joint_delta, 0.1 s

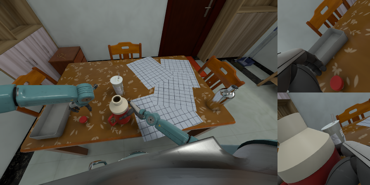R joints 5 15 -37 91 -121 12 -150, 420 35 121, 9 94 -33, 100 -10 0, 96, tips 15 -10 123, 21 110 121, 4 109 125. L joints 89 32 -118 99 -120 92 -28, 459 258 153, 1 0 -100, -24 -97 0, 62, tips 15 -8 125, 21 -86 125, 4 -85 125. Torso joints 389. Base. Head -13 52. Camera 116 -17 678, 60 -14 -79, -22 -97 0

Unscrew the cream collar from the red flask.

R500499501499498502501493t500534501i499463505m500471501 L530438542469604573557501t500500500i500500500m500500500 B500500500
